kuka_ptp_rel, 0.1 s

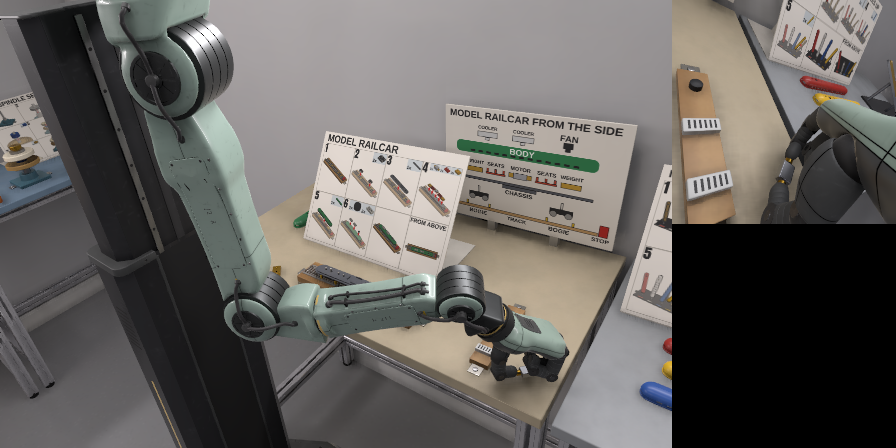R joints -26 -1 106 13 -68 -20, 487 271 11, 2 3 -100, 70 71 4, 20, tips 23 29 129, 23 83 130, 8 53 76, -13 51 68. Torso joints 728. Base. Camera 684 -371 723, -60 62 -51, 76 64 -12

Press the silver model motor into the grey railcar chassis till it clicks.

PTP_REL {A1 -0.01, A2 -0.07, A3 -0.61, A4 0.06, A5 0.66, A6 -0.15}
GRIP(5.3)
